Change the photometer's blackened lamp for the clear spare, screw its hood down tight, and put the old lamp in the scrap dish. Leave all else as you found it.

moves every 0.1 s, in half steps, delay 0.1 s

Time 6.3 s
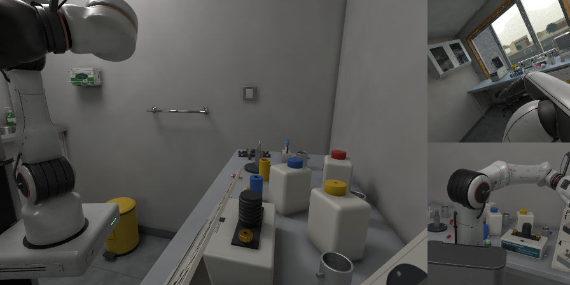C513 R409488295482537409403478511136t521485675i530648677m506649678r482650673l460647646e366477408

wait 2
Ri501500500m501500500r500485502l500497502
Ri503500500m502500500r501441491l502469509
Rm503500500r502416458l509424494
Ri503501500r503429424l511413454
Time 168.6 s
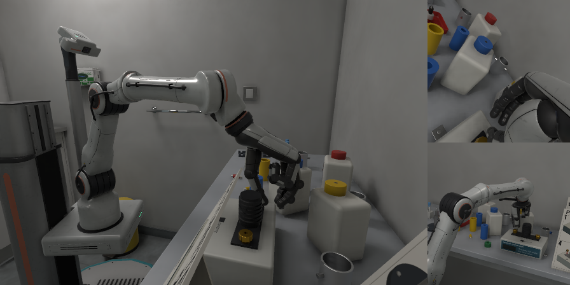C513 R530566372503599490599498513015t523553674i534592679m509588677r486560581l468558573e412508430

R471500499t498490503
R473500509t500486504
R481500520t503484504
R488502525t507484504
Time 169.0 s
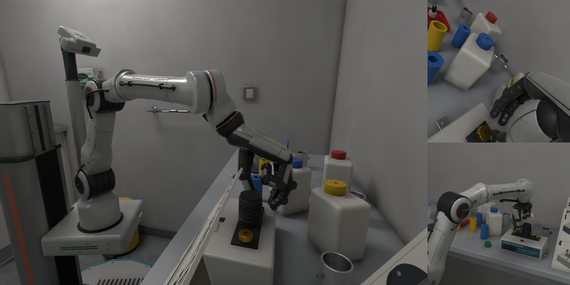C513 R526566372503599489599498513022t514546676i534592679m509588677r486560581l468558573e409506432

R492504522t511488502
Rt513495501
Rt511502500
R501498506t508506499
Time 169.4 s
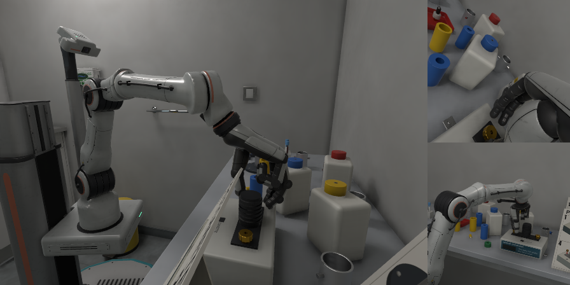C513 R524567374503599489599498514038t523531678i534592679m509588677r486560581l468558573e407506433

Rt506509499
R501498508t504512498
R501498516t502514498
R504498522t502515498
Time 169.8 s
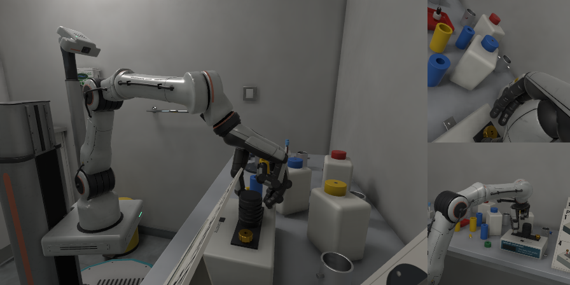C513 R524567374503599490599499513037t527531678i534592679m509588677r486560581l468558573e408506433

R511496525t501517497
R520498519t500518497
R526498509t497517496
R528498497t494513497
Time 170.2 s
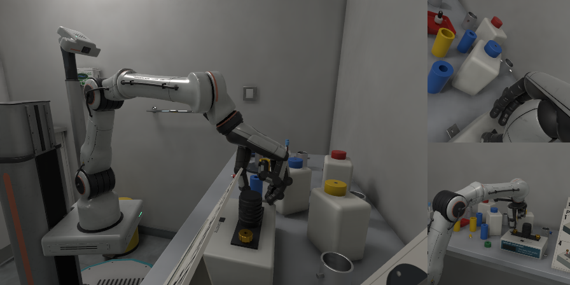C513 R527567379503599490599499513025t531544677i534592679m509588677r486560581l468558573e407505434

R523498484t494505499
R514500477t495499500r500500501l501500502
R502498475t497493502i500499500m500501501r500498506l501500504
R489496475t498492502r500499506l501499504
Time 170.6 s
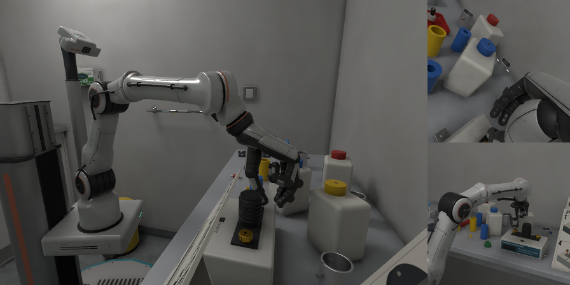C513 R531567374503599490599499513018t523551675i534592679m509588677r486559583l469558575e413508430

R478498482t498492502i500498499r500499504
R474502491t498491502r500500503l500500502
R472502503t499489503r500500503l500500502
R474500513t502487503r500500503l500500502
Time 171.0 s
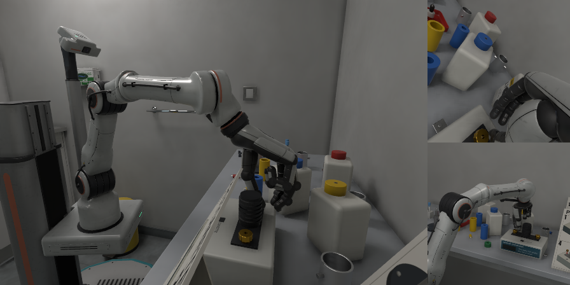C513 R527567371503599489599498513019t517549675i534589678m509589678r486558588l469558579e410507430

R482500522t504488503r500499502l501500502
R489500526t508491502r500499502l501500502
R495502529t510497501l501499501
R501500530t510503500l500499501
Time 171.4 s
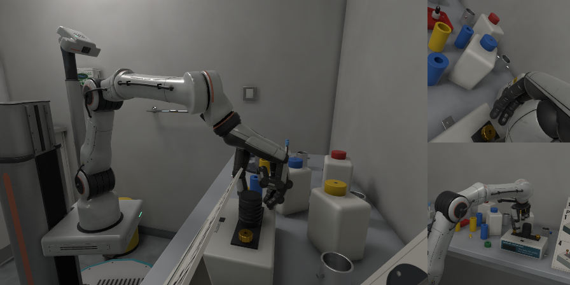C513 R524567374503599489599498513036t518532678i534589678m509589678r486557591l469557581e407505433

R509498529t509508499l500499501
R518498523t506512498l501499501
R527500513t503515497
R533500500t499516497
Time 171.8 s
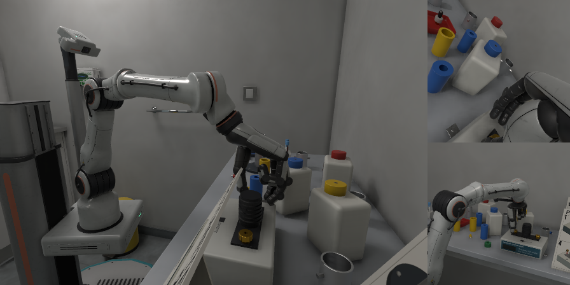C513 R528567379503599490599499513033t529535678i534589678m509589678r486557591l470556582e408506434

R530498484t496514497
R517498472t493509498
R501498469t494503500
R489498472t496497501m500501500r500500501l500500501
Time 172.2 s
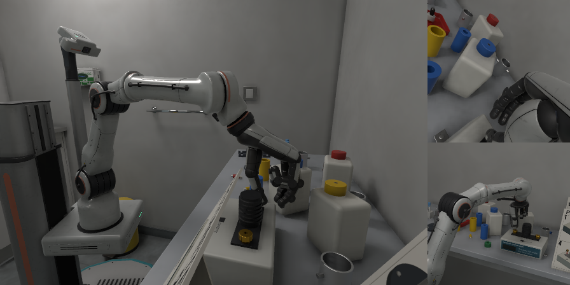C513 R532567374502599490599499513018t524549675i534589678m509589678r486557591l470556582e413509430

R478498480t498494502r500500502l500500502
R472498491
R468498502t500492502
R472500513t501491502
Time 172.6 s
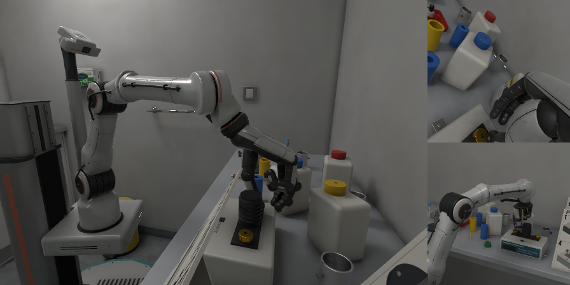C513 R527567371503599490599498513021t519548676i534589678m509590678r486557593l470556584e410507430

R480500522t503492501
R484500525500496502500t505495501
R481498518500482502500t507499500
R479498510501462504500t507502500
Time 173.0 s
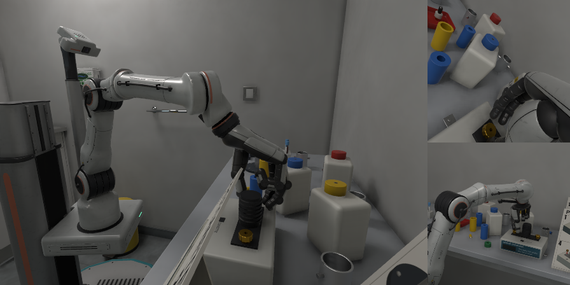C513 R523567374503599489598499520031t520537677i534589678m509590678r486557593l470556584e407506432

R486498503499442506500t505504500
R494500501499432508500t500504500
R498500500501454506500t498504499
R500500500503482504500
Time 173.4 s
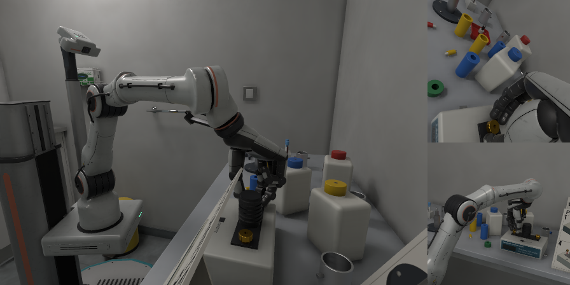C513 R521567374504599489582503557026t523542677i534589678m509590678r486557593l470556584e415511424

hold
R498498502
hold
hold
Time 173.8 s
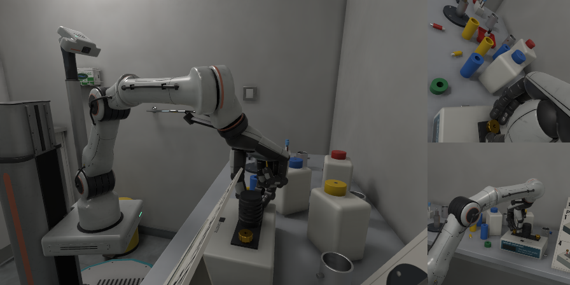C513 R521567374503599490581503558025t522543676i534589678m509590678r486557593l470556584e416512423

hold
Rt499499500m500499500
R496498503500502502500t499504500i500496500m500495500
R496500503
Rt500504500i500496500m500495500
Rt501507498m500497498
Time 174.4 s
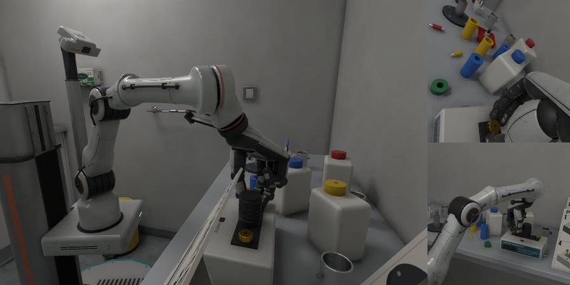C513 R521567374502599490582504558020t521545677i534587678m509585678r486557593l470556584e416512423

Rt503523492i498490496m499490495r500500497l501500498
Rt505538484i497482493m499483491r500500496l501501496
Rt505541482i496480492m499481491r500500496
Rt505541482i496479492m499481491r500500496l501501496
Rr500500496l501501497
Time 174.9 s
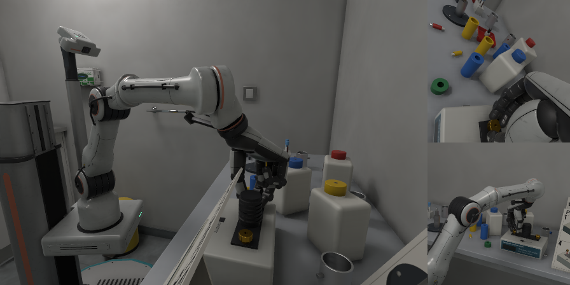C513 R521567374502600490582504558015t521548676i534586677m508583677r486557589l470557580e416512423

R501496504500506500500m500483492r500501496l500501497
R501496504500534498500t505538484i497480493m500485493r500501496l500501497
R501498504499562494500t505536485i497482493m500486493r500501496l500501497
R499498504499570492500t504532487i497484494m499488494r500501496l500501497
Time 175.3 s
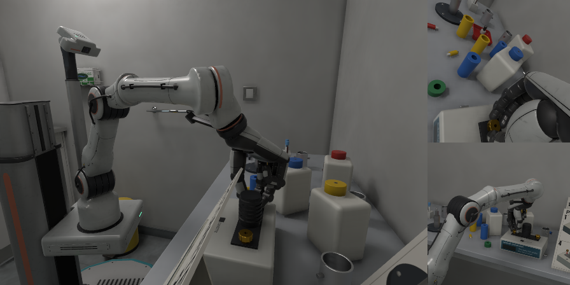C513 R521567374501600491588504548014t521548676i534586677m509582677r486558585l470558577e414511425

R499496504499566492500t504530489i497485495m500489495r499501496l500501497
R501496504499564492500t504528489i497486495m500490495r499501497
R501496504499556492500t505527490r499502498
R503496504497532494500m500490495
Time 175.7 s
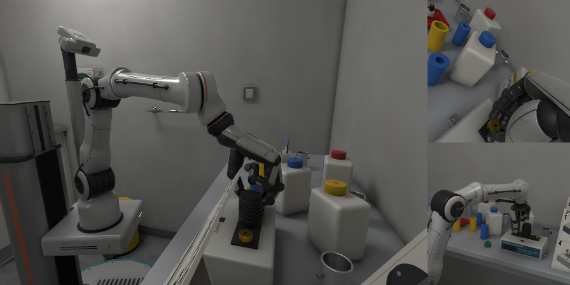C513 R520567374500600491600499499014t520548676i535585677m508583677r486559580l469559573e404504436

Rm500489495r500502499
R502496502t506530489i496485494m500488494
Rt507531489
Rt505522493i498489496m500491496
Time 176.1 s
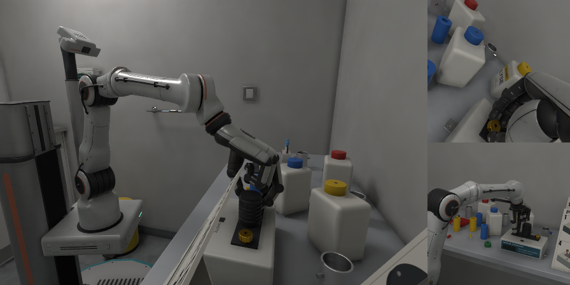C513 R520567374501600490599498485015t519548675i534585677m509583677r486561580l469559573e401503439

R502496502500504498500t501507498i500497499m500497499
R500498502500506498500t500499500i501501500m500501500r500499500
R500498502500502498500i500502500m500502500
R500498502498490500500t500499500i500502500m500502500
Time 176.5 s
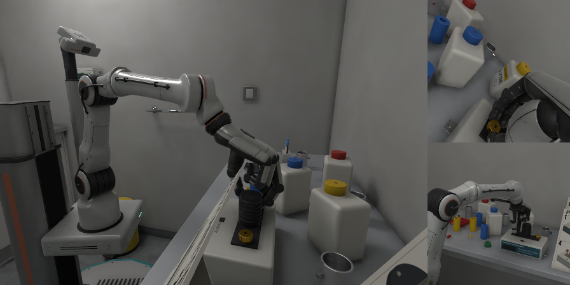C513 R521567374501600490599497483018t519546676i535586677m509585677r486560580l469559573e401502439

R500498502498468502500t501499500i500503500m500502500r500501500
R500498500501450504500t501499499m500502499
R500498498501442506500t501499499i500501500m500502499
R498498498499436506500m500501500
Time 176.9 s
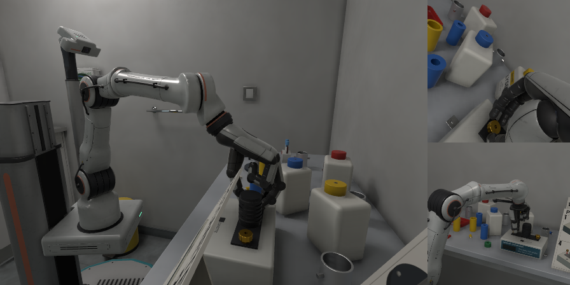C513 R521567374502599489599500511023t520543676i535589677m509587677r486560580l469559573e406505433

R498498500501430506500
R500498500501432508500t499500500
R500500500503458506500t500500501m500502500r500498503l500499502
Rt501500501i499501500r500498506l500499505
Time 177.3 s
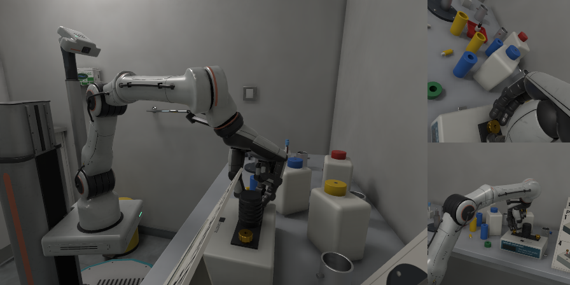C513 R521567374503599489585504553024t520543675i535589677m509588677r486560580l469559573e414511425

hold
Rr500499505l500500503
Rt501502501i500499501m500498501r500499509l501497508
Rt501504501i500497501m500497501
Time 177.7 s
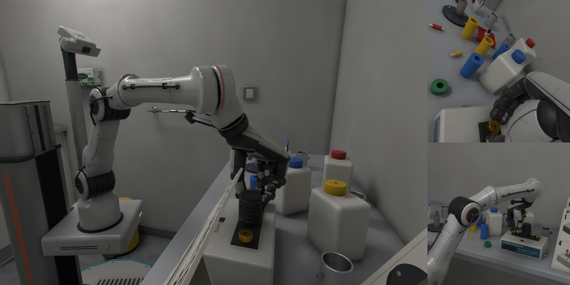C513 R521567374502600490582504558025t520543676i534590677m509590677r486558587l469558578e417513423

Rm500496500
Rt501500500i500495500m500495500
Rt502512496i499495498m500496498r500500498l501501499
Rt503526491i498489496m500491496r500500496l501501496
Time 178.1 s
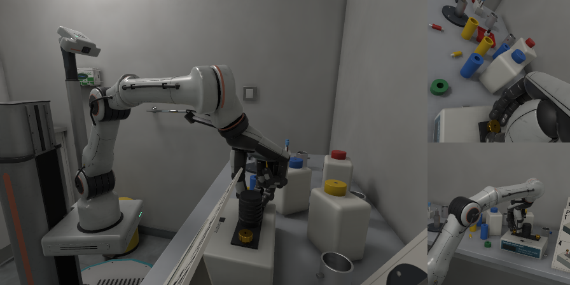C513 R521567374502600490582504557020t521544677i534587678m509586678r486557594l469555585e417513423

R498498500500508500500t504538485i497484493m499486492r500500496
R498498502499536496500t504539484i497482493m499485492r500500496l501501496
R498496502499564494500t505541483i497481493m499483492r500500496l501501496
R498496502499572492500t507542482i496481493r500500496
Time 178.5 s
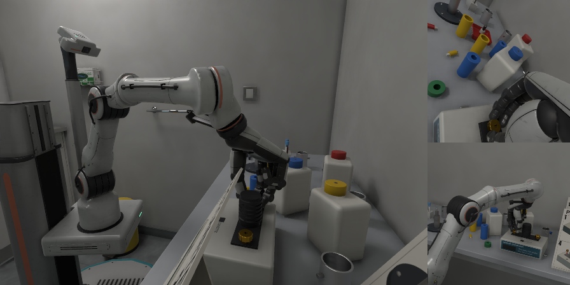C513 R521567374501600491591503541015t519548676i534585677m508584676r486557589l470557580e411508429

R500496502498566490500r499501496l500501497
R500496502498562490500t510538484i496483493m499485493r499501496l500501497
R502496502497552492500t510535486i496484494m500486493r500501496l500501497
R502496502497528496500t511532488i496485495m500487494r500501496l500501497
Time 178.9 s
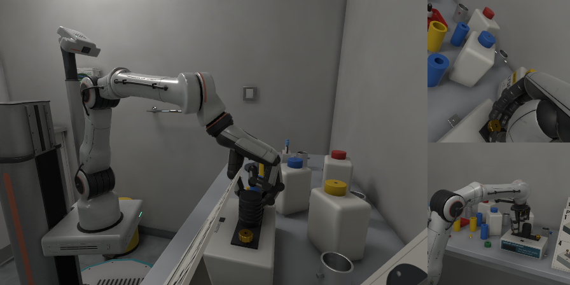C513 R520567375501600492600498493013t516549675i535584677m508584676r486558584l470558576e402503438

R502496500498510498500t512530489i496487495m500488494l500501497
R502496500498502498500t512529489r499502498
Rt512528490i497487495m499488495
Rt513528490m500489495r499502499
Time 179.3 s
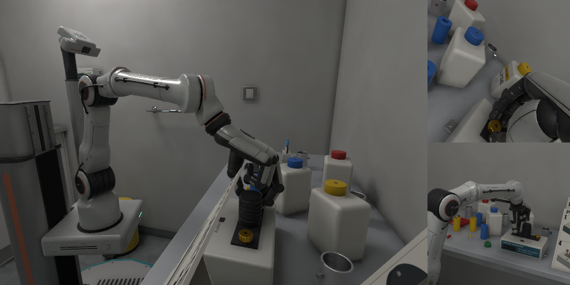C513 R520567375501600491599497485014t516549675i534584677m508584676r486559580l469559573e401503439

R502496500498502498500t508518495i498492498m500493497r500501499
R502496500498506498500t502504499i499498499m500498499r500499500
Rt499500500i500501500m500501500
R502496500500500500500t500499500i500502500m500501500
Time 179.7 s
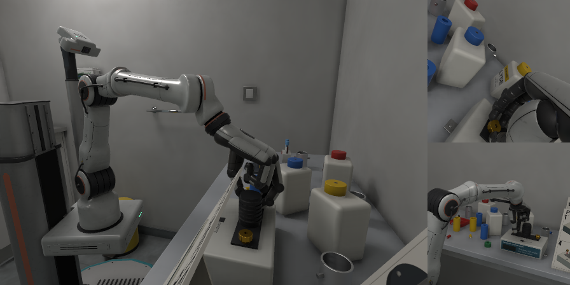C513 R521567375502599490599497484016t515547676i534585677m508585677r486560580l469559572e400502439

R500498500500490500500t501499500i500502500m500502500
R500498500498468502500t501499499i500503500m500503500
R500498500499448504500t501499499m500503500
R500498500501436506500i500501500m500501500
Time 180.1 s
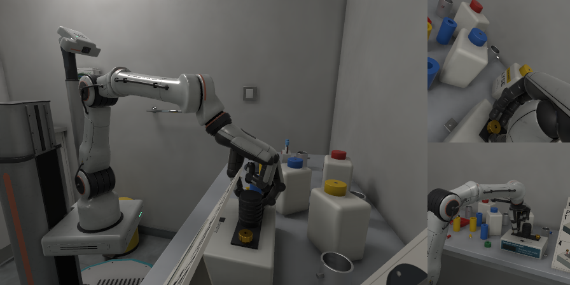C513 R521567374502599489600498495021t516544676i534587677m508587677r486559580l469559572e402503438

R498498498501432508500
R498498500501452506500
R498500500t501499500r501500502l500499502
Rt503499501i500501501m500501501r501499503l499499502
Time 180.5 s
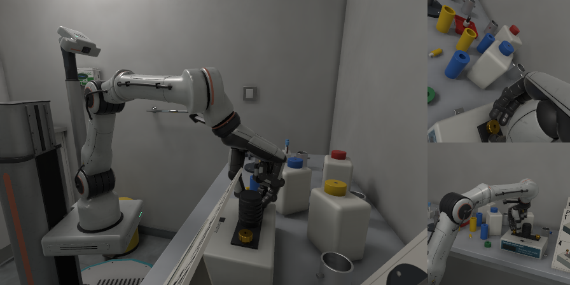C513 R521567374502599489592502539023t516544675i534589677m508588677r486559580l469559572e411508429

R498498500502500500500m500502501l501496504
Rt503499501i499501500m501502501r500499507l501498506
Rt502500501i499501500r499499506l501499504
Rt502501500i500497500m501499500r499499510l501500508
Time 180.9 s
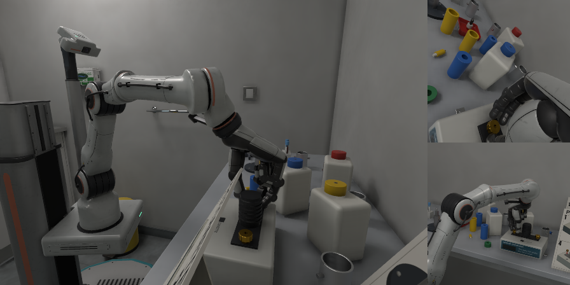C513 R521567374502599490592502540026t519542676i534589678m509590678r487558586l469556578e411508428

Rt502505500i500496500m500495500
Rt501506500i500495500r500500504
Rt501500500i500496500m500495500
R498498502t502512497i499493498m500496498r500500498l500500499
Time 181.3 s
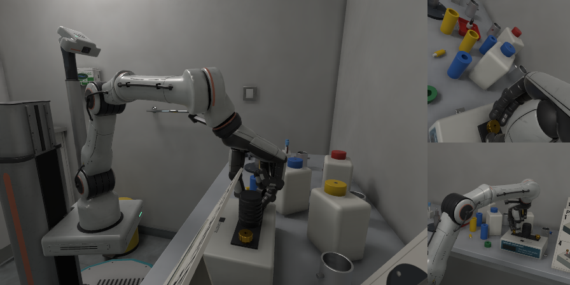C513 R521567374502599490592502540021t521544677i534587678m509586678r486557594l470556584e411508428

Rt503528490i497486495m499489495r500500496l500500496
R498498502500502500500t505540483i496481492m499485491r500500496l501500496
R498498502500526498500t505538485m499486493r500500496l501501496
R498498502499554494500t506539484i497479492m499485493r500500496l501501496
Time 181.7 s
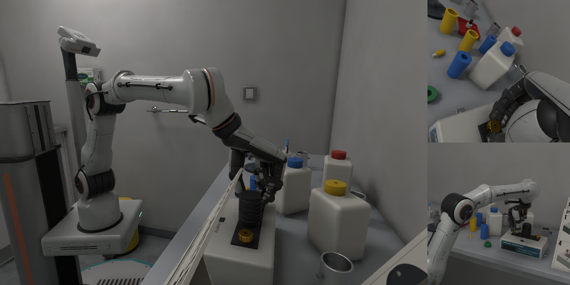C513 R521567374501600490595502532015t519547676i533585678m509583676r486557589l470556580e410507429

R498496502499564492500t508540483i497478492m499484493r500500496
R500496502499562492500t510539484i496480493m499484493r500501496l500501497
R500496500499550494500t512536486i496483494m499485493r500501496l500501497
R500496500497526496500t513532488i496486495m499487494r500501496l500501497
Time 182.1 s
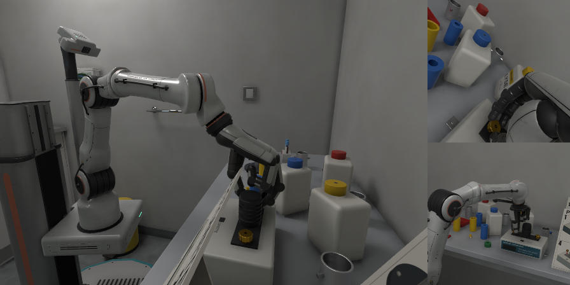C513 R521567374501600491599497488013t514548675i535583677m508583677r486557584l470557576e402503438

R500496500498508498500t514527491i496487495m500489495r500501496l500501497
Rt515524493i496489496m500491496r499501497
Rt515522494i497490497m500492497r499502498l500501498
Rt509514497i498494498m500495498r500501500l500501499
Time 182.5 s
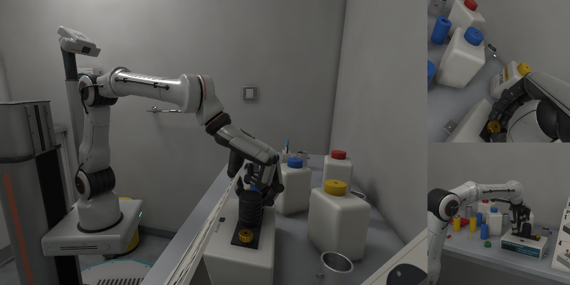C513 R521567374502600490599497485014t515547676i534583678m508583677r486559581l469559573e401503439

R500498500498504500500t500503499i500498500m500499500r501500501l500500501
Rt498500499i500500499m500501500r501499501
Rt499500499i500501499r500499501
R498498500500498500500t500499499i500502499m500502499
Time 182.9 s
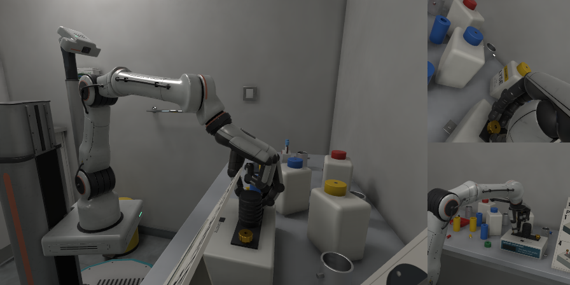C513 R521567374501599490599497484018t514545676i535584677m508585677r487558582l469559574e401502439

Rt500499499i500503500m500503499
Rt502494500i500509500m500509500r500499503l501498503
Rt505488501i499514501m500514501l501498504
R498492500t506487501i499514500m500514501r499501506l500499503
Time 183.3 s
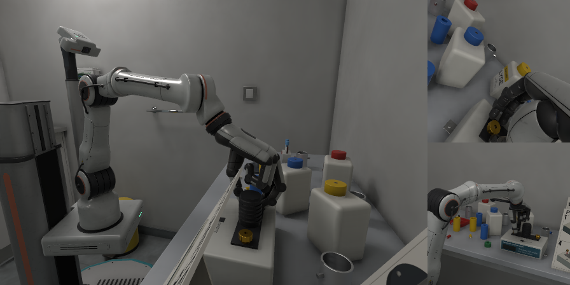C513 R521567374501599490599497485033t516539675i535593677m508593677r487557584l469557576e401502439

R498480500t505491501i499509501r499500506l501497504
R494464501500502498500r500499505l501498504
R487446506501506496500r500498504l501498504
R470436516505512493500r500500503
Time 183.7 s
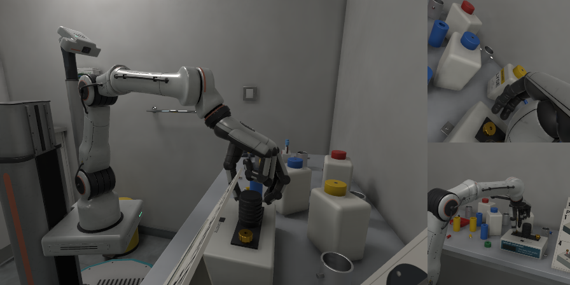C513 R520560375503600490598496483051t520530676i534603678m509602677r486556591l470554581e399502440

R446434528508520488500r500500503l500500502
R429436537511528484500t501501500r500501502l500501502
R424436540511532482500
R428442538511530484500l500501502
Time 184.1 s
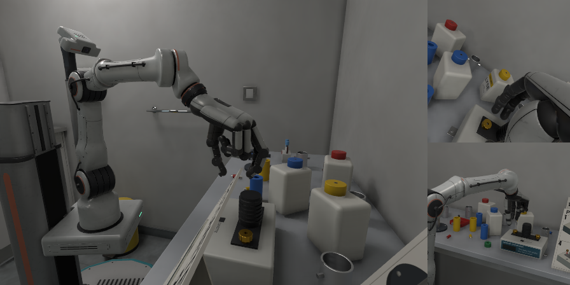C513 R507546382514599496592486463050t521531676i534603678m509602677r486557593l470555584e382499452

R435448534510526488500
R448458528508520490500
R467470518505514495500l501500500
R481484509504508499500
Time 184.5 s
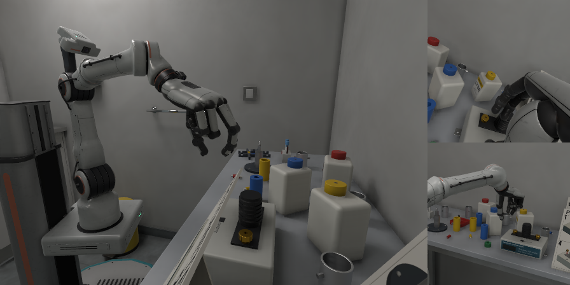C513 R496536389523597499583480448050t521531676i534602678m509602677r486557594l469555585e369500462

R492494503
R498500500
hold
hold
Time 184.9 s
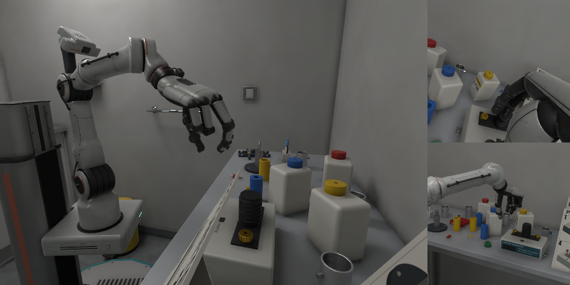C513 R495536389523597500582481446050t521531676i534602678m509602677r486557594l470555585e368500462

hold
hold
hold
hold
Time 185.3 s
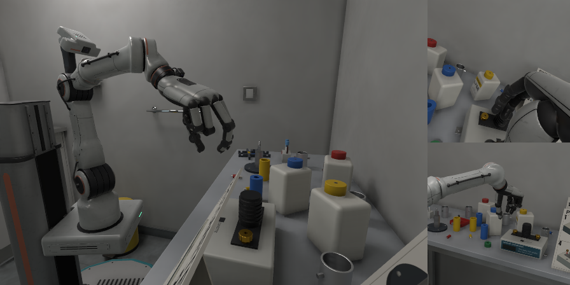C513 R495536389522597500582481447050t521531676i534602678m509602677r486557594l470555585e368500462

hold
hold
hold
